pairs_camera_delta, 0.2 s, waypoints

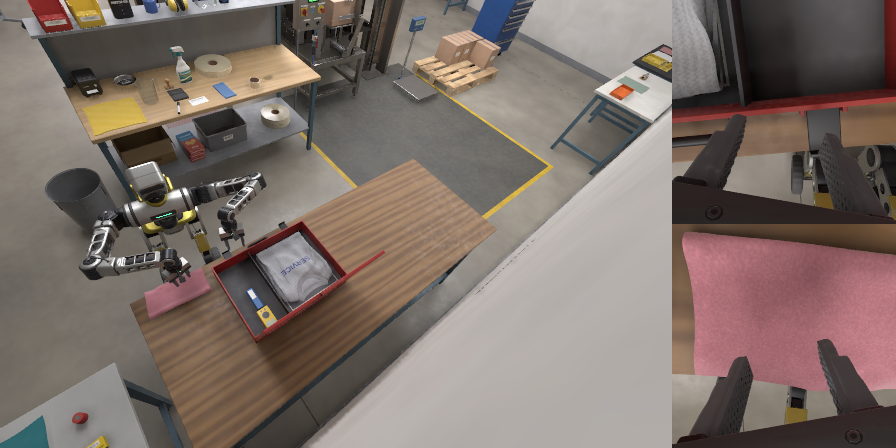R -733 265 1481, -11 60 79, -60 60 -53, 54. L -499 107 1547, -1 72 70, -94 23 -25, 60. Base. Camera 1512, 13 -59 -80

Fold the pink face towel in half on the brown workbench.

R: position x=+19 y=-1 z=+6 rotation rx=-0.6 ry=+3.6 rz=+4.8 | L: position x=+24 y=+0 z=+3 rotation rx=+0.1 ry=-5.1 rz=-5.4 | base forward=+0 left=+0 turn_left=+0.0
